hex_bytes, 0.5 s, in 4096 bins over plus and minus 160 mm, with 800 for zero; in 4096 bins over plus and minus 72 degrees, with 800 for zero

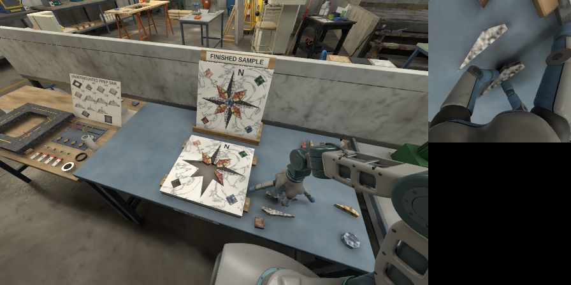R 283 666 310, 0 100 0, 18 0 98, 12, tips 0 -14 157, 122 0 140, 0 17 157, -122 0 140. Base. Camera 692, 0 73 68, 100 0 0

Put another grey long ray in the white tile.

88C82160F7FD7F977BFFF8008107FA7878008568007E67F288380085A800800800
